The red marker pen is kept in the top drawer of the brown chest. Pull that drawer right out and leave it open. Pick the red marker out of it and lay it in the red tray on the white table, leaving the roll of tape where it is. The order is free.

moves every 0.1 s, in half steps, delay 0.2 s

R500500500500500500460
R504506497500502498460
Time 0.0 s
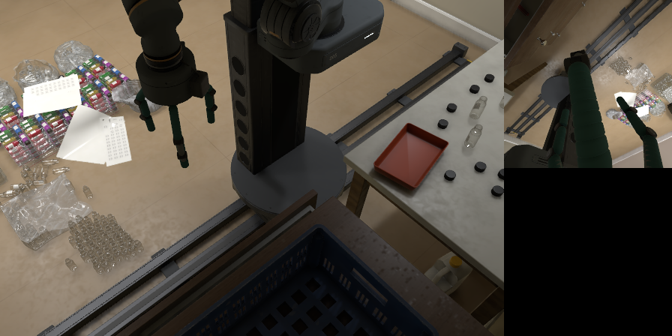C552 R459666398501600500422501437128e497569437

R511514492499504496460
R525530483501510494460
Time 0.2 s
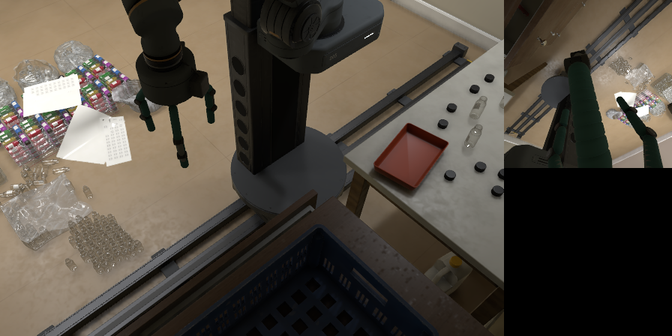C552 R459666398501600500422501438126e497569437

R539546473500518490460
R549562463499524486460
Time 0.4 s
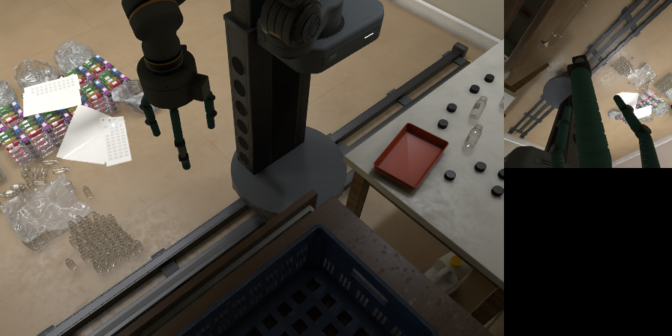C552 R460668397503600500421502439112e496569436

R557570458498526482460
R560574457498526482460
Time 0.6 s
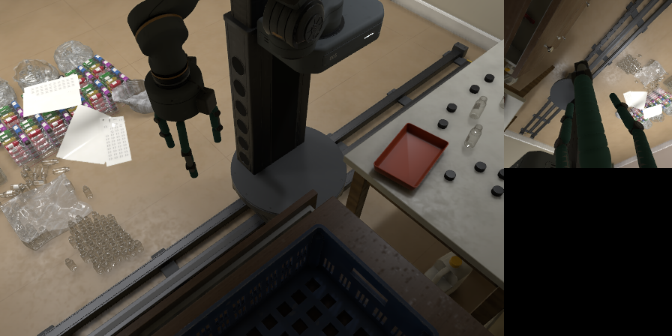C552 R465674394507600500416506446094e495571433

R562576456498528482465
R561578459498528480500
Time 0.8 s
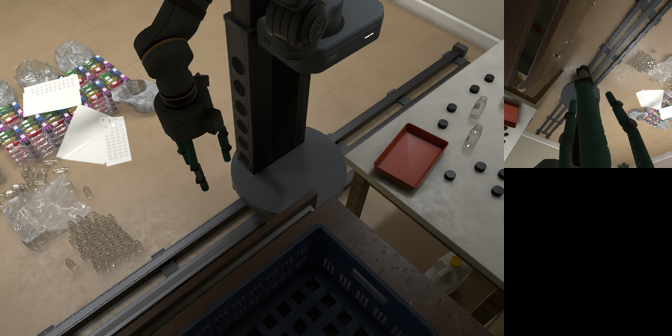C552 R472682389514599499412512454076e494574427

R557580461498528480500
R550578467498528482500
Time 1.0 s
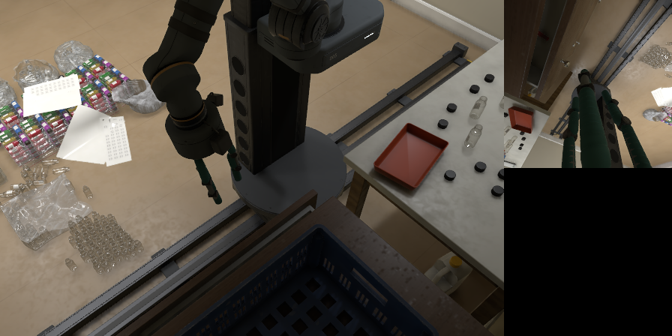C552 R478690385520598497409518464058e492578422

R545574472499524484500
R533558481498518488500
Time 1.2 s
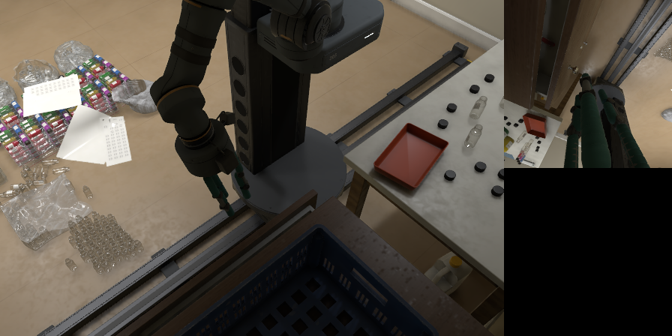C552 R484699381527596495407525473046e490583416

R520538488496512493500
R509520494497508496500
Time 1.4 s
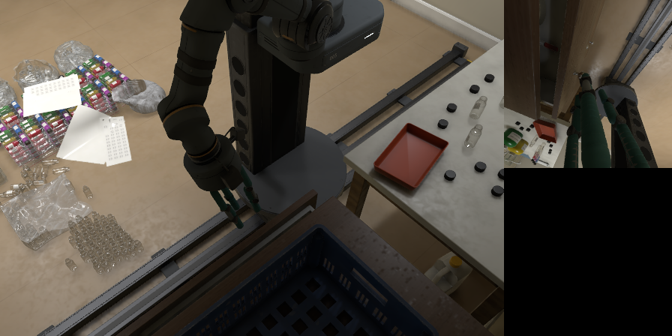C552 R489707378532594493407530481046e488588412

hold
hold
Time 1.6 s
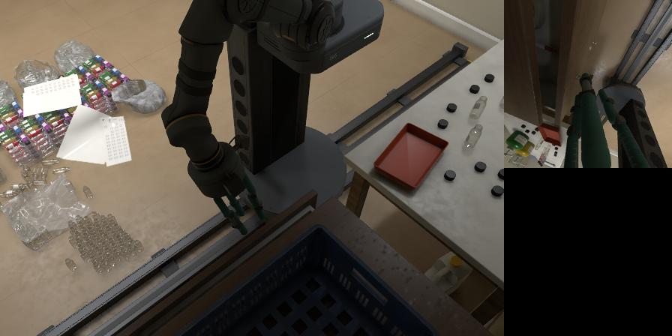C552 R491710377534594491407532485046e486591409

R502500500
R506510499
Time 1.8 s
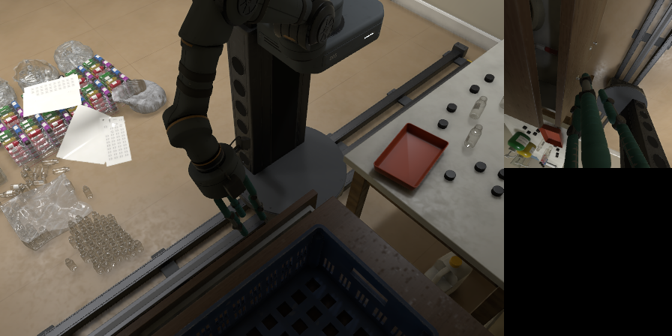C552 R491711377534594490406532485046e486592409

R509520496
R513530495
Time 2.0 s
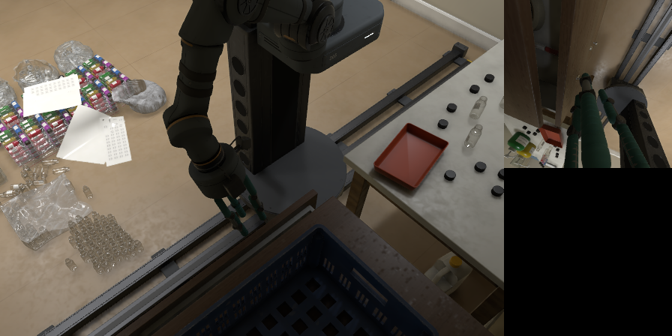C552 R491711377534594490406532485046e486592409

R515536495
R515538495
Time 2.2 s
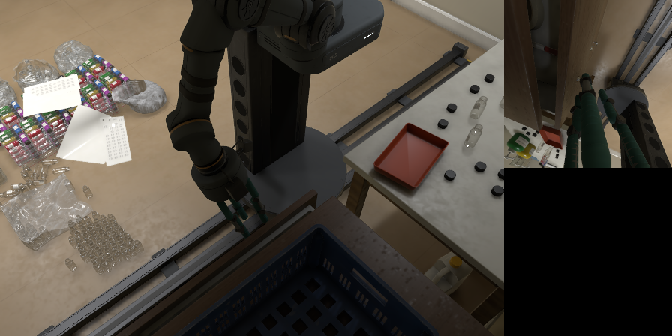C552 R492714377534594490407532485046e486593408

R513536495
R509528496
